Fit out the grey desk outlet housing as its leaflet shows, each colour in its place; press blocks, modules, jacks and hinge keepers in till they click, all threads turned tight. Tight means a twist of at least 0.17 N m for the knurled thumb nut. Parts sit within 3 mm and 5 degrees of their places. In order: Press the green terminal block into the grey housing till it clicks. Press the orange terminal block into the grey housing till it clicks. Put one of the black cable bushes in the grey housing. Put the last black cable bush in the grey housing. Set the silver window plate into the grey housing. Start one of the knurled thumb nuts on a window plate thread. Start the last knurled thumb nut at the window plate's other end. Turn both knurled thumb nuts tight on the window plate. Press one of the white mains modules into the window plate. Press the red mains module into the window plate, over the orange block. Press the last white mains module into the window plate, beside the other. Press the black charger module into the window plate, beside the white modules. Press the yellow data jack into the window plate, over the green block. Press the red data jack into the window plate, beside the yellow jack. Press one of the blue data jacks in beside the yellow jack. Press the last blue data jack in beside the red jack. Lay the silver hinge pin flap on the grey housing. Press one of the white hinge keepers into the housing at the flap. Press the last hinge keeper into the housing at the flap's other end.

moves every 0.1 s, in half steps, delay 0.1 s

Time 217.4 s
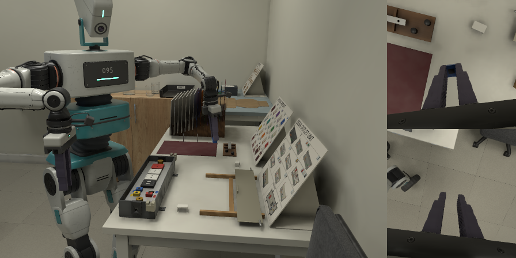C515 R402613486500600500500500400023e327543484 L523619634513599509527505404017e492540700

L446500410501510503500e557494427
L446498410499510502500
L443502411501510503500
L443500411501510503500
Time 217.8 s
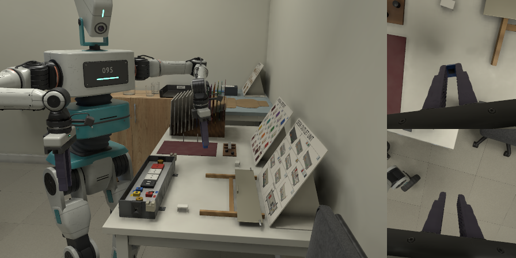C515 R402613486500600500500500400023e327543484 L511619614513599509520506402017e504540685

L444500409499510502500
L444500409499510502500e531500399
L444500409499510502500e522498393
L444500409499510502500
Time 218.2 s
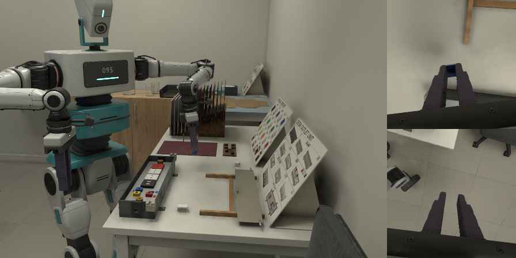C515 R402613486500600500500500400023e327543484 L499619594512599508512507401017e512540662

L446500410501510503500
L445500411501510503500
L445500411499510502500
L444500409497510501500
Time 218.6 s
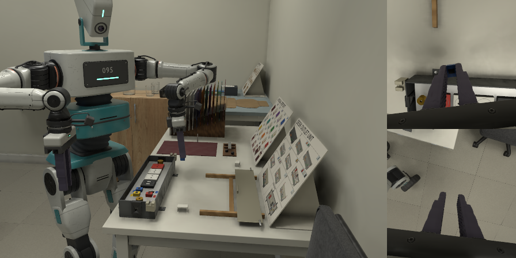C515 R402613486500600500500500400023e327543484 L487619574512599509505509400017e513542637

L444500409499510502500e473500403
L444500409499510502500e464498403
L446500410499510502500
L445502411499510502500
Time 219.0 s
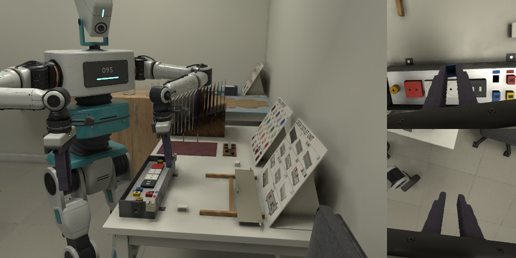C515 R402613486500600500500500400023e327543484 L474619554511599508497509400017e507542614

L445508411499510502500
L452526419497508501500
L461542433497506501500
L476548457497504501500
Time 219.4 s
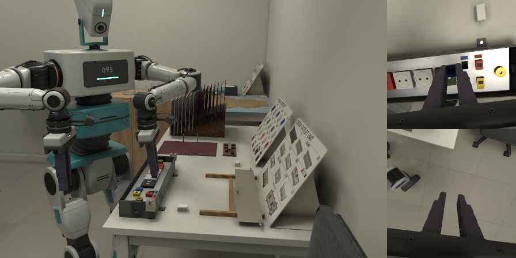C515 R402613486500600500500500400023e327543484 L463623536510599508490509401017e495546596

L490544480
L500528496498502499500
L502510501
hold
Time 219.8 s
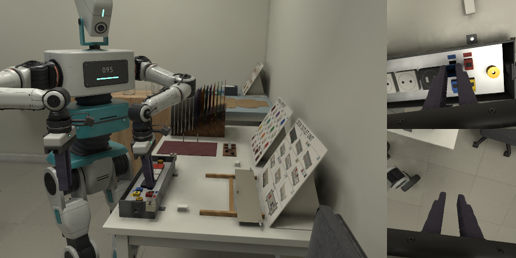C515 R402613486500600500500500400023e327543484 L460631531510599507489509401017e490551591

hold
L500500500
hold
L500504500
L503508499
L503512499
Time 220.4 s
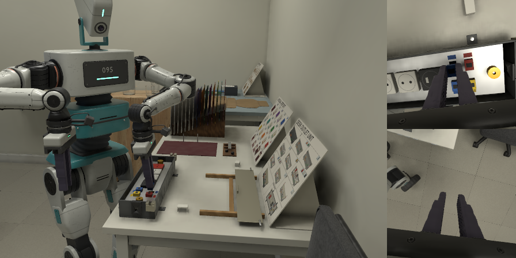C515 R402613486500600500500500400023e327543484 L461631531510599507489509401017e490551591

L501512498
L502508496
L506504492
L507504490495500497500e501494498
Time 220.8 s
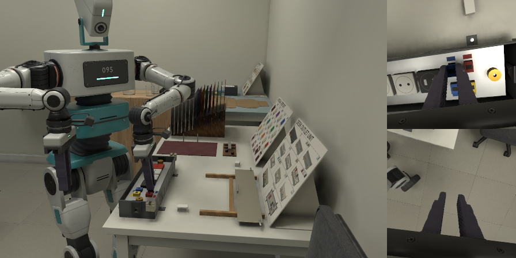C515 R402613486500600500500500400023e327543484 L461633531510599508489509401017e489552591

L504506495488500492500e510490507
L501506498483500490500
L497506501486500491500
L496506503
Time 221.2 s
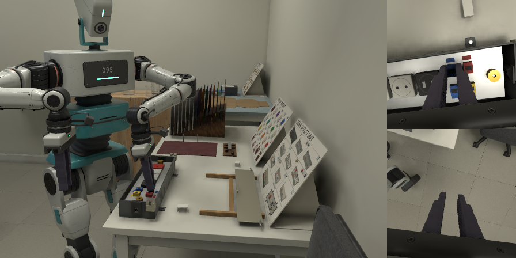C515 R402613486500600500500500400023e327543484 L461634531517599499489501401017e491551592

L497504501496500498500
hold
hold
L498516499
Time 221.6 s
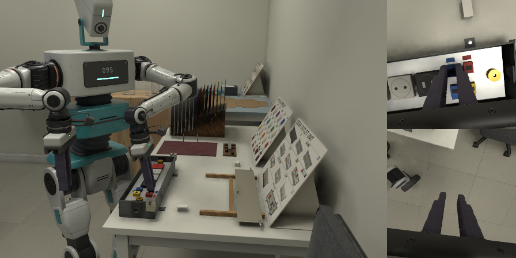C515 R402613486500600500500500400023e327543484 L461634531518598498489500401017e491551592

L500526500
L500528500
L499532502
hold
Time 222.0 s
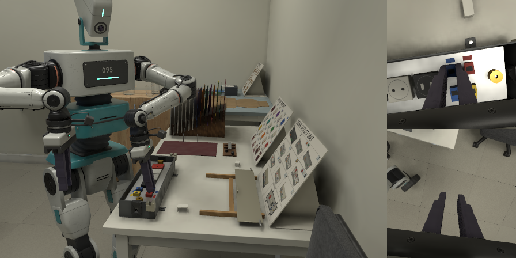C515 R402613487500600500500500400023e327543484 L461636531518598498489500401017e491552592

hold
L499510502
L499496502
L497494501
hold
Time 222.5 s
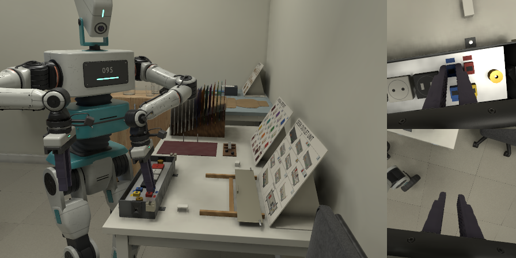C515 R402613486500600500500500400023e327543484 L461636531517598498489500401017e491552592

L498494499
hold
L498494499500500500510
L497494501500500500506
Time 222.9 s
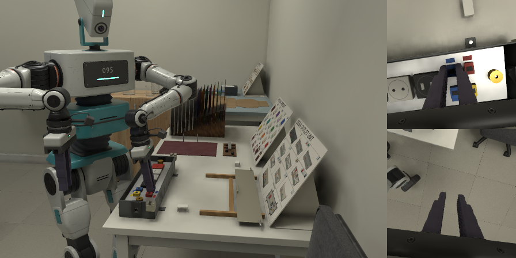C515 R402613486500600500500500400023e327543484 L461636531517598498489500401017e491552592

hold
hold
hold
hold
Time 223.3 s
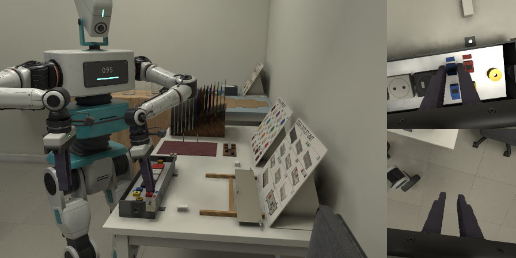C515 R402613486500600500500500400023e327543484 L461635531517598498489500401023e491552592

hold
hold
L503476499
L511452501499494502500
L541446506496476503500
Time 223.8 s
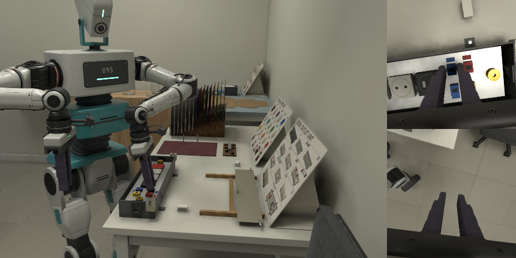C515 R402613486500600500500500400023e327543484 L462630531517599498491499400023e492549593

L575458514496458505497
L596476517494446508500e545486555
L604490519492442507500
L604498519493442505500
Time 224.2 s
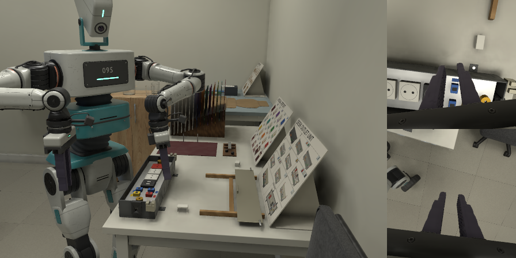C515 R402613486500600500500500400023e327543484 L478624534513599499523496403023e499546601

L602502518495442506500
L605500517495440506500
L604500519495440506500
L604500519497442507500
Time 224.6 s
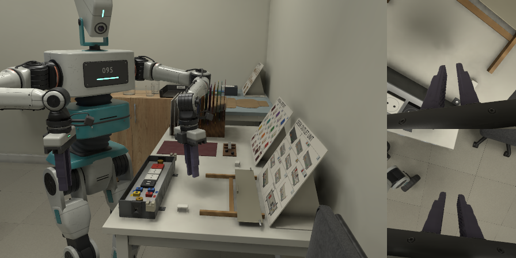C515 R402613486500600500500500400023e327543484 L501624538508600499564494423020e505547612

L604502519497442505500e507498512
L604502519497440505500
L603504516498442504500
L596520517500446504500
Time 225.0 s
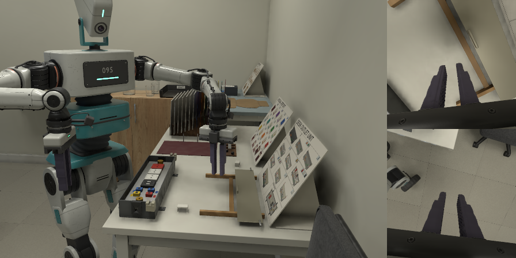C515 R402613486500600500500500400023e327543484 L524624543503600500592497460020e507548616

L583534513500454504500
L554544508499470502500
L526542501499486497500
L509526500499496497500
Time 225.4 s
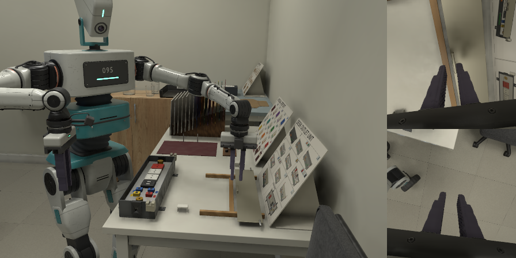C515 R402613486500600500500500400023e327543484 L539632545499600500599501488020e504552610

L503510499
L501502498501500498500
L498500499
L498498499500500500500
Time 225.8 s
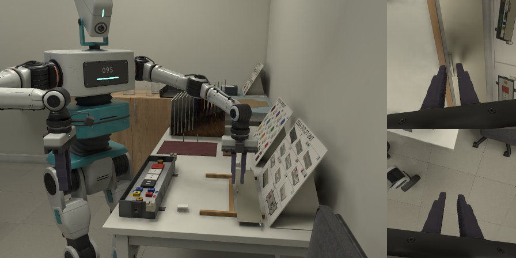C515 R402613486500600500500500400023e327543484 L540634545500600501599500490020e503553609

L500502500
L500518500
L498532499
L500534500
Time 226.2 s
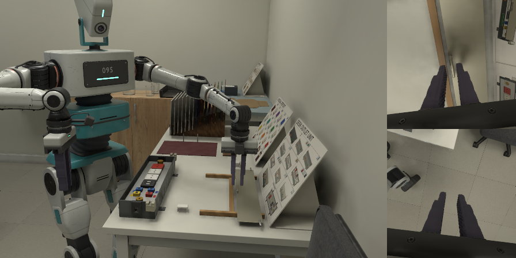C515 R402613486500600500500500400023e327543484 L540637545500600500599500490020e502554609

L500528500
L500516500
L501508498
hold
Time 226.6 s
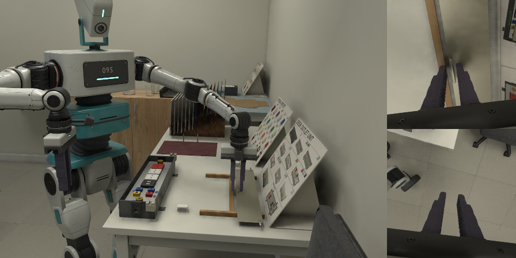C515 R402613486500600500500500400023e327543484 L540642545500600501599500489020e501557607

L500500500
L502498501500502500480
hold
L500500500
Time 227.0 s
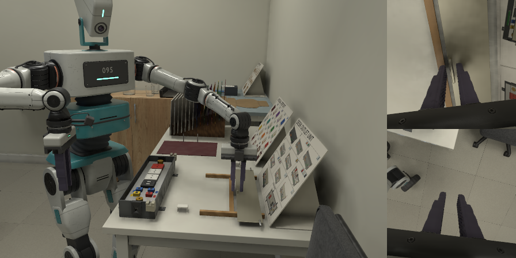C515 R402613486500600500500500400023e327543484 L540642545500600500599500489020e500557606

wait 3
L500500500500500500500
hold
hold
L500466500
L496430500e524460529
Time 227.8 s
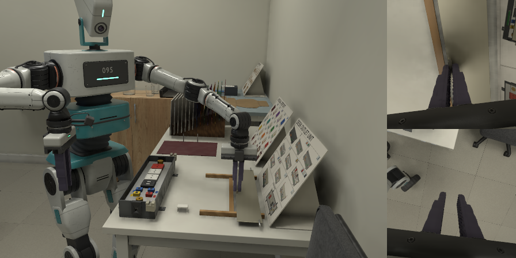C515 R402613486500600500500500400023e327543484 L540641545500600501599500489005e501556607

L479412503e533450542
L454418507
L429442510
L408468511
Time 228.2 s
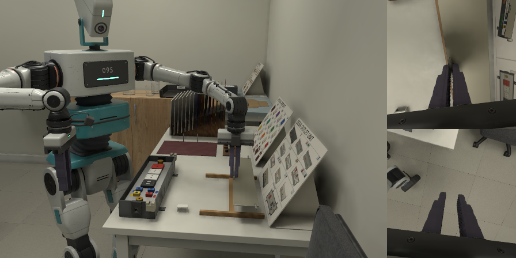C515 R402613486500600500500500400023e327543484 L535626546501600500599500489005e507549615

L400488514
L398494513
L397498515e506500520
L398498513e503498508
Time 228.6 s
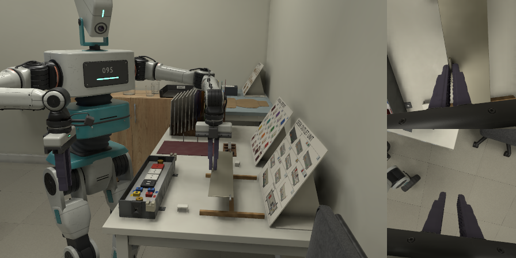C515 R402613486500600500500500400023e327543484 L511622549501600500599499489005e510548624

L396498512
L396498512
L398498513
L398500513e493504481
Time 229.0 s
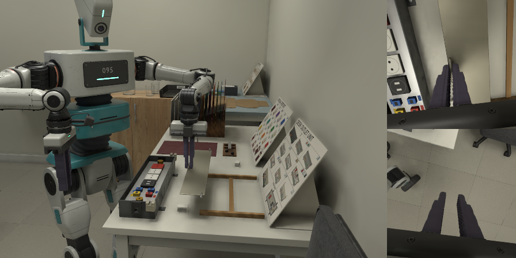C515 R402613486500600500500500400023e327543484 L492622552500600500599500489005e510548624

L398500513e491502473
L398500513e487508467
L403504513e487510467
L413508511e482514463
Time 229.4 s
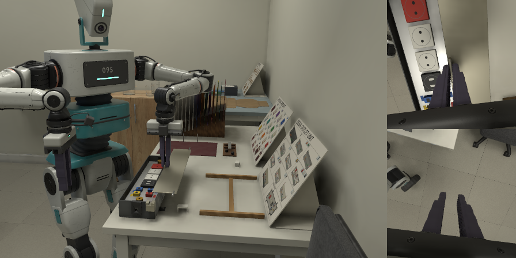C515 R402613486500600500500500400023e327543484 L469622555500600500599500489005e508550619

L436516509e485512471
L459522507
L481514502
hold
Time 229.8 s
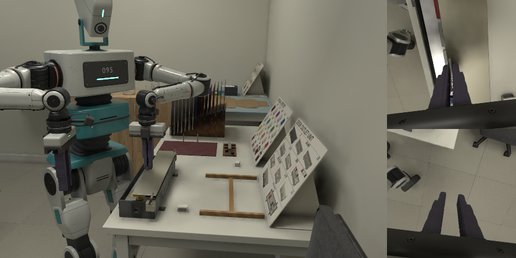C515 R402613486500600500500500400023e327543484 L455626557500600500599500489005e505552612

L500498500
hold
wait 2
L503504499
L503508499499500497500
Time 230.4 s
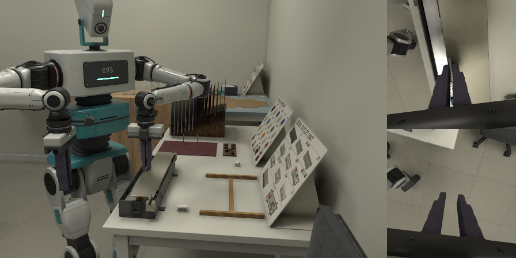C515 R402613486500600500500500400023e327543484 L454626557500600500599500489005e505553612

L503510499
L500508500
L500508500
L500508500
